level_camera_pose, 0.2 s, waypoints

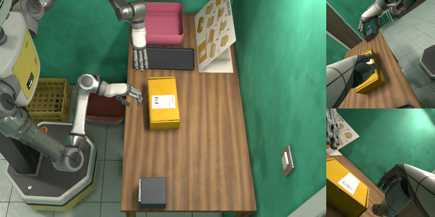R -83 1429 902, 53 83 -17, 85 -53 4, 44, tips 14 21 134, 25 81 135, 6 81 135, -11 81 131. L -78 1441 1194, -1 99 10, -16 -11 98, 40, tips 30 -104 101, 29 -155 104, 5 -166 110, -19 -156 106. Base. Camera 2418, 3 85 52, 100 -4 0
R479857475553583483585447504044t500500500i500500500m500500500r500500500 L480860549499599510484489598040t500500500i500500500m500500500r500500500 B500500500

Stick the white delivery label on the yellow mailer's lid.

done
